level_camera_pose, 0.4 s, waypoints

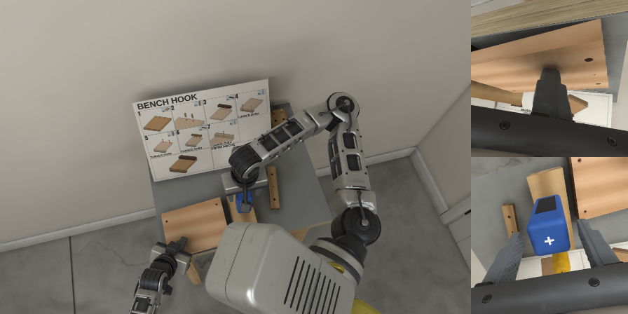R 21 1033 397, 0 100 0, -97 0 -24, 64. L -165 1212 309, 25 69 68, -94 0 34, 0. Base. Camera 1253, 0 90 44, 100 0 0
R505758349500600500403500476064 L459803327525569568406500534000 B500500500

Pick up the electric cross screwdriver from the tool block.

R505772349500600500403500476064 L459805327525570567406500534000 B499500499
